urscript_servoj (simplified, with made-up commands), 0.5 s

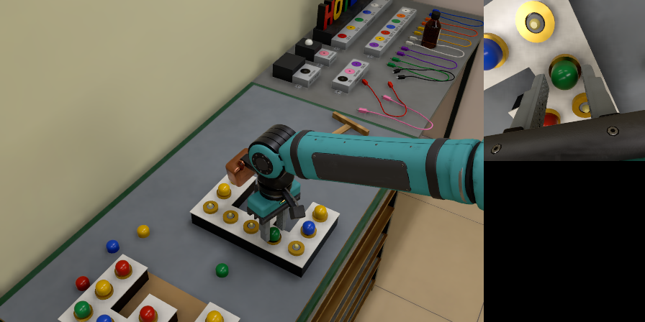R joints 1 7 104 0 68 10, 714 -11 79, 0 0 -100, 19 98 0, 37. Camera 309 613 927, 46 -59 -66, -80 -60 -2
servoj([0.0167, 0.1303, 1.8126, 0.0001, 1.1948, 0.1783])
rq_move(168)

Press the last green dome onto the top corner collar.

servoj([-0.0630, 0.1593, 1.7189, -0.0003, 1.2585, 0.2507])
rq_move(159)
